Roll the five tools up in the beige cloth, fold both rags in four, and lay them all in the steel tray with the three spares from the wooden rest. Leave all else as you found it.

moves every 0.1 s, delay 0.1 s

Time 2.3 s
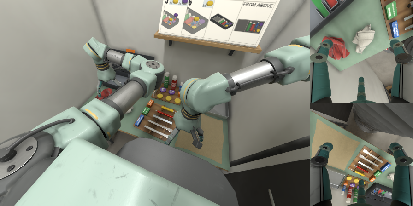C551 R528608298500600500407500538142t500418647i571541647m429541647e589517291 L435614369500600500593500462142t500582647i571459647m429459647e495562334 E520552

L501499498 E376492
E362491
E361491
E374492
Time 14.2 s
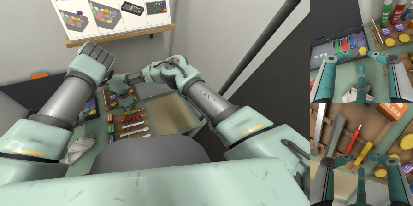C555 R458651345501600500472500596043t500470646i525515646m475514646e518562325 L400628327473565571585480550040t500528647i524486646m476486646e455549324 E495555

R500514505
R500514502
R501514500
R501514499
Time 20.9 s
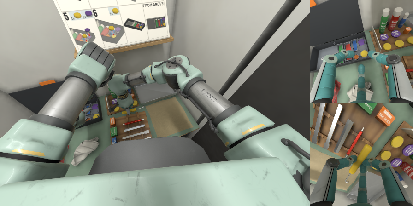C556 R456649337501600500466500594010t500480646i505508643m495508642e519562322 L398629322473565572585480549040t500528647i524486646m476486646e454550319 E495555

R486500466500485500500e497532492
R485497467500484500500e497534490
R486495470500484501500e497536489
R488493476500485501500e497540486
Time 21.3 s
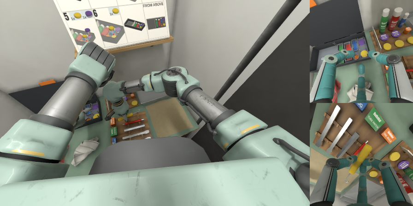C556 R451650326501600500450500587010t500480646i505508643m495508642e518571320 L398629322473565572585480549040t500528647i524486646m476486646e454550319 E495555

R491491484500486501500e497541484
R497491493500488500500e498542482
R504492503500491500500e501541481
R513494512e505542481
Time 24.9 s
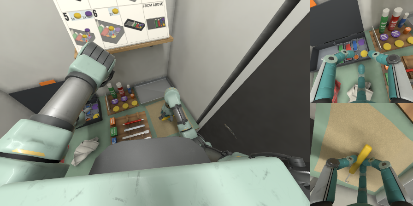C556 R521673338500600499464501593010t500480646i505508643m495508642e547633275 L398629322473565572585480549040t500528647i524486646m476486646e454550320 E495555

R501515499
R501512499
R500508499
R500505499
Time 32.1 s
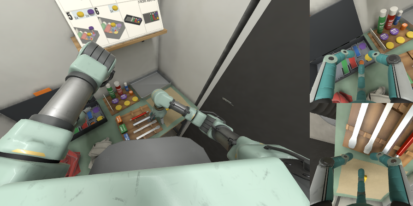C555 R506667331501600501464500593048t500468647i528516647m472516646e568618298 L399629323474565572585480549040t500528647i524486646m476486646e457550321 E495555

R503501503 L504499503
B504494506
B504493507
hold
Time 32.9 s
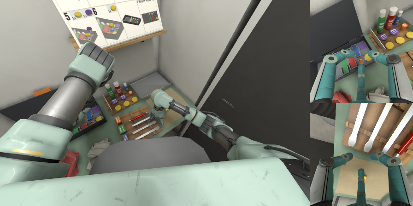C556 R504668336500600501463500593048t500468647i528516647m472516646e565620302 L397630326473565571584480550040t500528647i524486646m476486646e452551324 E495555

L502499501
hold
hold
L500498498
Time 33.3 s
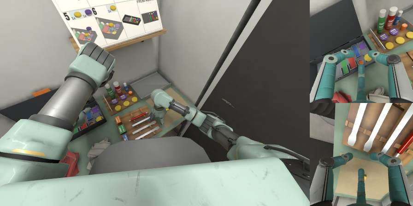C555 R504669340500600500464500593048t500468647i528516647m472516646e564620305 L397631331473565572585480549040t500528647i524486646m476486646e453551328 E495555

hold
hold
L500499499
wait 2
R488497499500498500500
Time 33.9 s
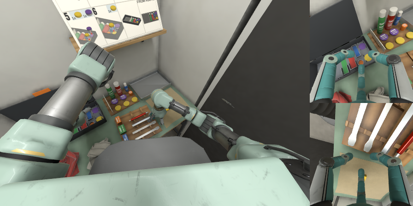C555 R504669340500600500464500593048t500468647i528516647m472516646e564620305 L397631332474565572585480549040t500528647i524486646m476486646e453551328 E495555

R476496499500497500500
R466495499500496500500
R462495499500495500500
R462495499500495500500
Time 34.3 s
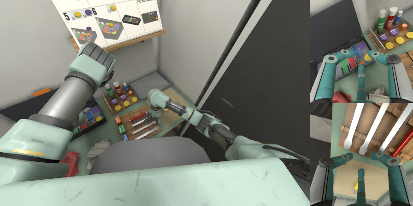C556 R498668336500600500460500592048t500468647i528516647m472516646e559619303 L397630326473565571584480550040t500528647i524486646m476486646e452551324 E495555

R462495499500495500500
R464496499500495500500
R466496499500495501500e466496501
R470498499500495501500
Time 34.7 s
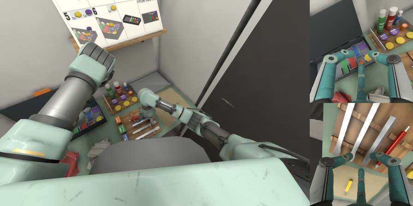C555 R485667341501600500456500590048t500468647i528516647m472516646e545617309 L397631331474565572585480549040t500528647i524486646m476486646e453551328 E495555

R474500499500495501500
R479503499
R483505499501498500500
R488507499
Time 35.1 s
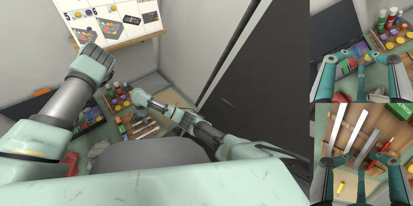C555 R477668341500600500451500587048t500468647i528516647m472516646e539617309 L397631331474565572585480549040t500528647i524486646m476486646e453551328 E495555

R493509499
R497511499
R499513498
R501514499
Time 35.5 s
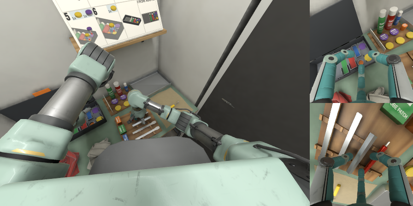C555 R473671341500600500451500587048t500468647i528516647m472516646e535617308 L397631331474565572585480549040t500528647i524486646m476486646e453551328 E495555

R501513499
R501509499
hold
hold
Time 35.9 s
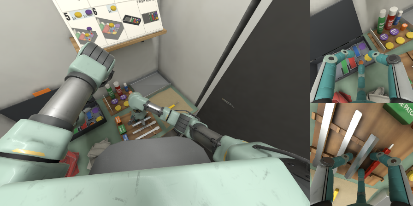C555 R473676341500600500451500587048t500468647i528516647m472516646e535618306 L397631331474565572585480549040t500528647i524486646m476486646e453551328 E495555

hold
hold
R501498499t500505500i496498500m504498500
hold
Rt500505500i496498500
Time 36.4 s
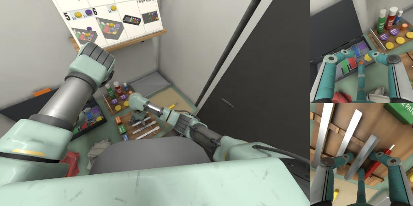C555 R473676341500600500451500587044t500470647i526515647m473515646e535618306 L397631331474565572585480549040t500528647i524486646m476486646e453551328 E495555

Rt500505500i496498500m504498500
Rt500505500i496498500m504498500
Rt500505500i496497500
Rt500499500i496497500m504498500
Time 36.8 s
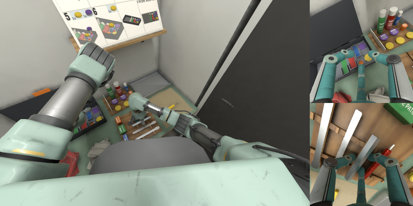C555 R473676341500600500451500587034t500476647i522513647m478513646e535618306 L397631331474565572585480549040t500528647i524486646m476486646e453551328 E495555

Rt500499500i496497500
Ri495496499m504497500
Ri495497499m504497500
Ri495497500m504497500
Ri496497500m505497500
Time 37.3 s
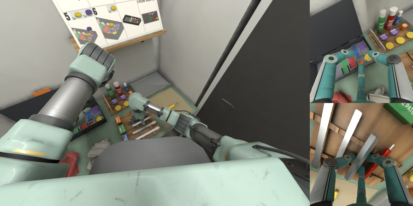C555 R473676341500600500451500587029t500474647i517511647m482511647e535618306 L397631331474565572585480549040t500528647i524486646m476486646e453551328 E495555

Ri496497500m505497500
Ri495496499m505496499
Ri495496499m505496499
Ri494496499m506496499
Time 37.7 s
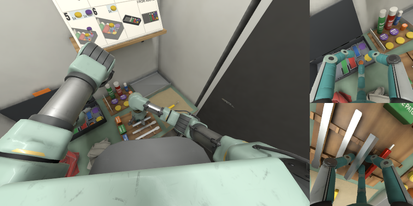C555 R473676341500600500451500587025t500473648i515510647m485510647e535618306 L397631332474565572585480549040t500528647i524486646m476486646e453551328 E495555

Ri495496499m505496499
Ri494495499m505496499
Ri494495499m505495499
Ri494495499m505495499
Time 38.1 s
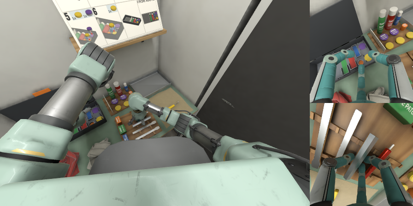C555 R473676341500600500451500587021t500472648i511508648m489508648e535618306 L397631331474565572585480549040t500528647i524486646m476486646e453551328 E495555

Ri494494499m506495499
Rm506495499
Rt500510497i491493494m509493495
Rt500521491i479486483m520487484
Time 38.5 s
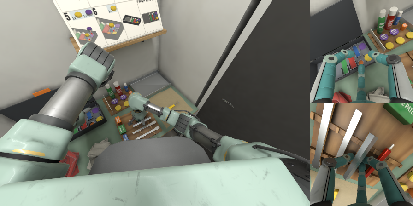C555 R473676341500600500451500587017t500470648i508506649m492507648e535618306 L397631332474565572585480549040t500528647i524486646m476486646e453551328 E495555

Rt500531485i469480471m529481472
Rt500533483i469480470m530481471
hold
hold
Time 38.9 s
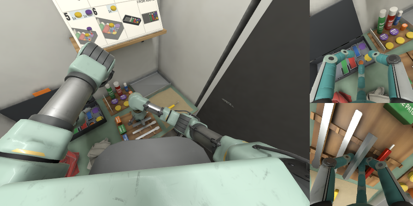C555 R473676341500600500451500587011t500471648i505504646m495504646e535618306 L397631332474565572585480549040t500528647i524486646m476486646e453551328 E495555

hold
hold
R501492499
R501487499
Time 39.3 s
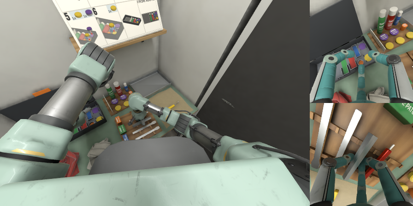C555 R473676341500600500451500587011t500472647i504504646m495504645e535618306 L397631331474565572585480549040t500528647i524486646m476486646e453551328 E495555

R501482499
R502481500
R504482501
R508484504
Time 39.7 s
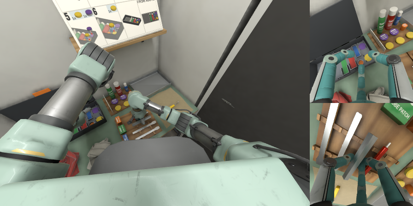C555 R473671341500600500451500587011t500472647i504504646m495504645e536617308 L397631331474565572585480549040t500528647i524486646m476486646e453551328 E495555

R516488509
R524492515500499500500
R532496521500498500500
R537499525
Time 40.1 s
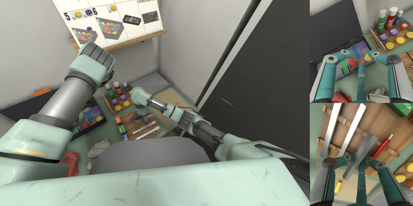C555 R478668344500600500450500587011t500472647i504504646m495504645e539616309 L397631331474565572585480549040t500528647i524486646m476486646e453551328 E495555

R540500527500498500500
R541500527500498500500
R541500527
R542500527500498500500
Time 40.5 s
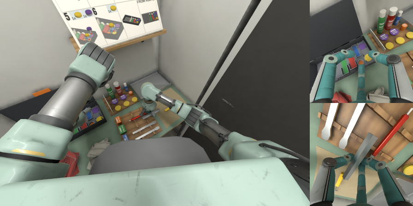C555 R491668353500600500449500586011t500472647i504504646m495504645e547615312 L397631331474565572585480549040t500528647i524486646m476486646e453551328 E495555

R541500527500498500500
R541500527
R541501527500498500500
R541501527
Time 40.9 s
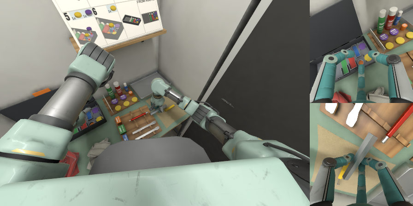C555 R504669362500600500447500585011t500472647i504504646m495504645e555612314 L397631331474565572585480549040t500528647i524486646m476486646e453551328 E495555

R541501527500498500500
R541500527
R538500525501498500500
R534501522
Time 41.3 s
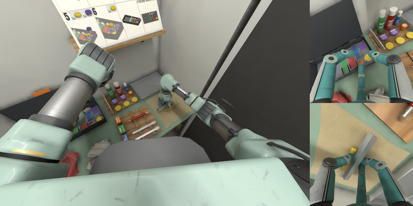C555 R517670372500600500445500584011t500472647i504504646m495504645e561609316 L397631331474565572585480549040t500528647i524486646m476486646e453551328 E495555

R525503516 L500499498
R517504511
R510506505
R504506502
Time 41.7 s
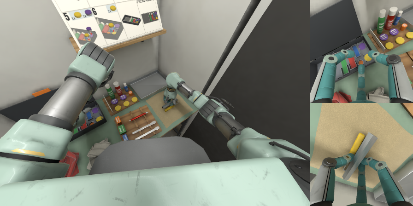C555 R526672377500600500444500583011t500472647i504504646m495504645e564607317 L397631331473565572585480549040t500528647i524486646m476486646e452551328 E495555

R502504499
hold
R500499498
hold
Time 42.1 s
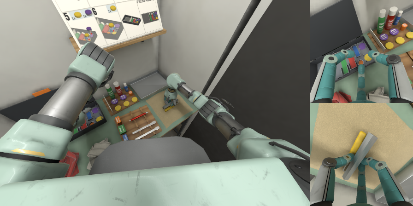C555 R526674378500600500444499583011t500472647i504504646m495504645e563607317 L397631331474565572585480549040t500528647i524486646m476486646e452551328 E495555

hold
hold
hold
R499498498
hold
R499498498500499500500
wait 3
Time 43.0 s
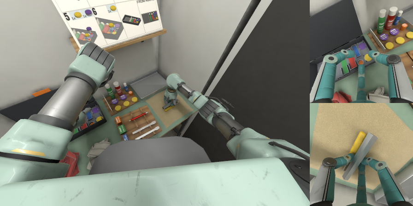C555 R526674377500600500444500583011t500472647i504504646m495504645e563608317 L397631331474565572585480549040t500528647i524486646m476486646e452551328 E495555

R500500500
R499502501
R498504502
R498504502
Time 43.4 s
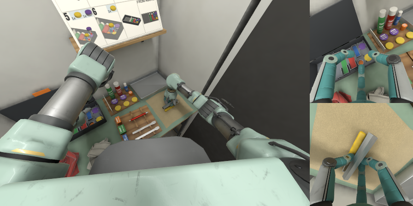C555 R526675378500600500444500583011t500472647i504504646m495504645e563607317 L397631331473565572585480549040t500528647i524486646m476486646e452551328 E495555

R498503501
hold
hold
hold
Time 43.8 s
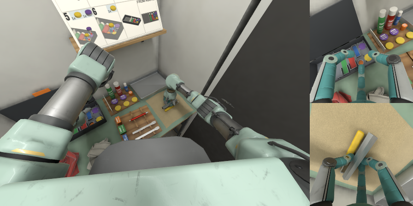C555 R525676379500600500444500583011t500472647i504504646m495504645e561607318 L397631331474565572585480549040t500528647i524486646m476486646e452551328 E495555

Rt500531484i471482472
Rt500524489i481487482m519488483
Rt500511496i502500496m498500496
Rt500501499i518509501m483509501
Rt500500499i519509502m481509502
Ri519508503m482508503
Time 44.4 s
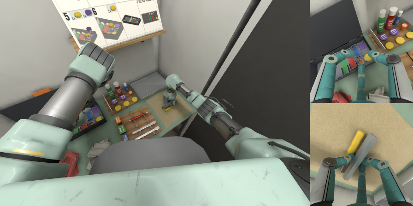C555 R525676379500600500444500583021t500473647i512509645m488509644e561607318 L397631331474565572585480549040t500528647i524486646m476486646e452551328 E495555

hold
Ri503502500m497502500
hold
Rm501499500
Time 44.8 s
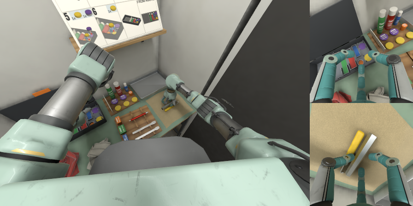C555 R525676379500600500444500583041t500472646i525515647m475515646e561607318 L397631331473565572585480549040t500528647i524486646m476486646e452551328 E495555

hold
hold
hold
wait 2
R500493498
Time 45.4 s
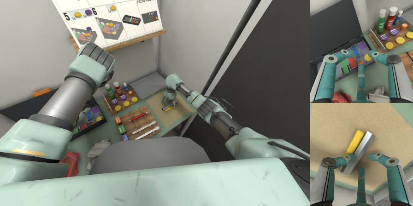C555 R525676379500600500444500583040t500472646i525515646m476514646e561607318 L397631331474565572585480549040t500528647i524486646m476486646e452551328 E495555

R500488498
R498484496
R494484492t500502500i498498500m502499500
R487487484500501500500t500505499i494496498m506496498
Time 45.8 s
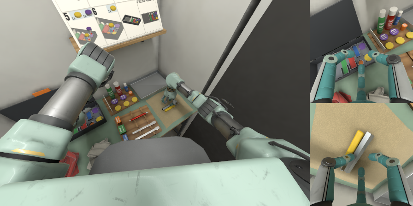C555 R525673378500600500444499583040t500472646i525515646m476514646e562607318 L397631331474565572585480549040t500528647i524486646m476486646e452551328 E495555

R479490477t500502500i498499500m501499500
R473493470500502500500t500506498i492496497m508496497
R468495465t500499501i501501501m498501501
R466497462499502500500t500498501i502501501e488515489
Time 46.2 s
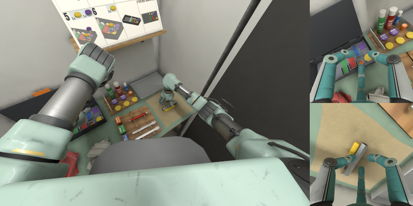C555 R518670371500600501445499583028t500477645i519511645m481511645e563609316 L397631331473565572585480549040t500528647i524486646m476486646e452551328 E495555

R465496462
R465497461500502500500
R465497462500502500500
R465497461500502500500
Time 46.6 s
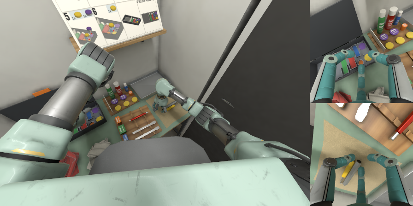C555 R507670359500600500447500584035t500474647i522513646m478512646e560614312 L397631331474565572585480549040t500528647i524486646m476486646e453551328 E495555

R465496462500502500500
R465497461
R465497461500502500500
R466498463
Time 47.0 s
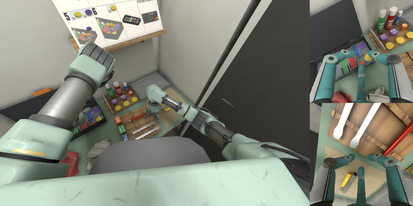C555 R495669347500600501448500586035t500474647i522513646m478512646e555617309 L397631331474565572585480549040t500528647i524486646m476486646e453551328 E495555

R468498465500502500500
R472500469499502500500
R476502473
R480504477
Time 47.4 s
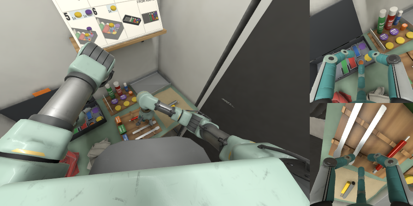C555 R485669336500600500450500587035t500474647i522513646m478512646e549620307 L397631331474565572585480549040t500528647i524486646m476486646e453551328 E495555

R484505482
R489508487
R493510491e492507490
R497511494
